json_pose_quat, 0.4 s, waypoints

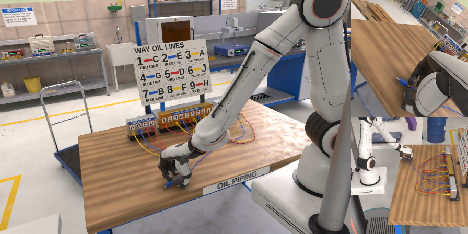R 372 375 -1, 5 7 -100, 95 32 6, 3, tips 24 49 155, 25 84 157, 9 62 105, -14 57 94, -30 56 85. Base. Camera -292 678 590, 82 -41 -41, -47 -88 -6
{"arm": {"position": [0.372, 0.375, -0.001], "rotation": [0.000, -0.583, -0.811, -0.040], "gripper": 0.003, "thumb": [0.024, 0.049, 0.155], "index": [0.025, 0.084, 0.157], "middle": [0.009, 0.062, 0.105], "ring": [-0.014, 0.057, 0.094], "little": [-0.030, 0.056, 0.085]}, "base": [0.000, 0.000, 0.000]}

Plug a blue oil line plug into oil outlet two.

{"arm": {"position": [0.372, 0.374, -0.001], "rotation": [0.001, -0.583, -0.811, -0.042], "gripper": 0.000, "thumb": [0.024, 0.052, 0.155], "index": [0.025, 0.080, 0.157], "ring": [-0.014, 0.058, 0.093]}}
